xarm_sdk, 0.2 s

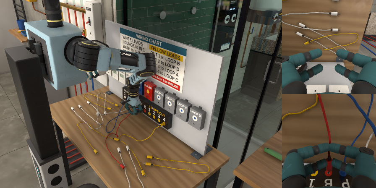R 425 -47 86, 1 -1 -100, -1 100 -1, 0, tips 19 -5 109, 19 6 108, -19 11 108, -19 -11 107. L 353 338 202, 3 0 -100, 0 100 0, 24, tips 19 20 109, 19 -20 109, -19 -20 109, -19 20 109. Base. Camera -283 -987 884, 55 68 -49, 78 -63 1
right.set_servo_cartesian([425.2, -47.4, 86.2, -179.6, 0.5, -179.6])
right.set_gripper_position(0)
right.move_thumb(18.6, -4.8, 108.8)
right.move_index(18.6, 6.0, 107.9)
right.move_middle(-18.6, 11.4, 107.5)
right.move_ring(-18.6, -10.7, 106.9)
left.set_servo_cartesian([353.1, 338.5, 202.3, -179.8, 2.0, -179.9])
left.set_gripper_position(185)
left.move_thumb(18.6, 20.3, 109.2)
left.move_index(18.6, -20.2, 109.0)
left.move_middle(-18.6, -20.1, 109.0)
left.move_ring(-18.6, 20.1, 108.9)
base.move(0.0, 0.0, 0.0)

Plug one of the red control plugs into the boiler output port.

right.set_servo_cartesian([447.3, -48.4, 61.6, -180.1, 0.9, -179.6])
right.move_thumb(18.6, 8.4, 96.6)
right.move_index(18.6, -12.4, 90.3)
right.move_middle(-18.6, -6.0, 92.8)
right.move_ring(-18.6, 6.5, 91.9)
left.set_servo_cartesian([352.9, 337.9, 202.6, -179.8, 2.0, -180.0])
left.move_thumb(18.6, 20.9, 109.3)
left.move_index(18.6, -20.9, 109.1)
left.move_middle(-18.6, -20.6, 109.1)
left.move_ring(-18.6, 20.7, 109.0)
